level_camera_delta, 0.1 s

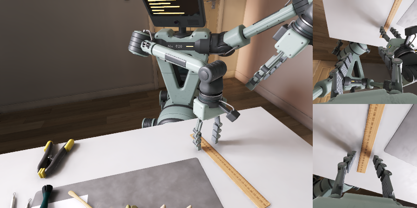R 135 450 486, 0 100 0, -91 0 -41, 56. L 287 259 532, -32 88 34, -74 -1 -68, 82. Camera 476, -4 52 85, 100 7 0

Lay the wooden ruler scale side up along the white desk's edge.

R500505500 L500500500
